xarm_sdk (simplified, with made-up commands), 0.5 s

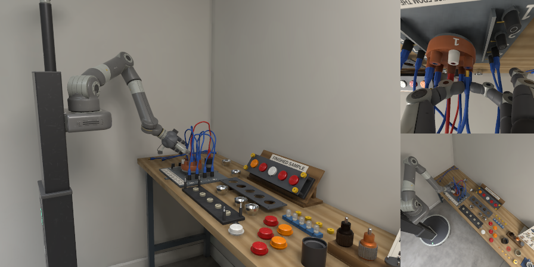R 613 14 116, 77 -16 -62, 21 98 1, 8, tips 0 -17 156, 30 100 175, 0 14 159, -30 99 175. Base. Camera -228 -1531 558, 51 84 -18, 86 -51 1
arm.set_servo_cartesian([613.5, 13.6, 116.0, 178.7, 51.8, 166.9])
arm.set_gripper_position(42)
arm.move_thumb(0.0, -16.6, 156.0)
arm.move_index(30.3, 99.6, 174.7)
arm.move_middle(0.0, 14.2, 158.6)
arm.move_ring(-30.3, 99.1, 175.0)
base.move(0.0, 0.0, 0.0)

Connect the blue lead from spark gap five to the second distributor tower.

arm.set_servo_cartesian([614.8, 13.9, 107.1, 178.7, 51.8, 167.0])
arm.set_gripper_position(0)
arm.move_thumb(0.0, 0.5, 146.0)
arm.move_index(30.3, 99.4, 174.9)
arm.move_middle(0.0, -13.5, 139.8)
arm.move_ring(-30.3, 99.0, 175.1)
